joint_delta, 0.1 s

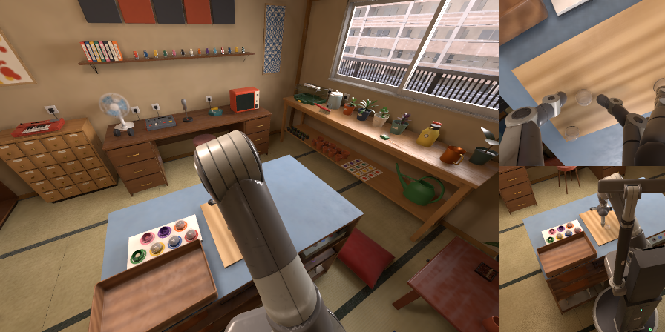R joints -30 33 -26 112 10 45 -5, 561 79 107, 2 0 -100, 97 -26 2, 54, tips 0 -39 176, 30 125 157, 0 38 178, -30 125 157. Torso joints 791. Base. Camera 24 135 854, 77 -20 -61, -25 -97 0

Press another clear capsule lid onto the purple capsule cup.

R536508504506509485467501t500500500i500500500m500501500r500500500
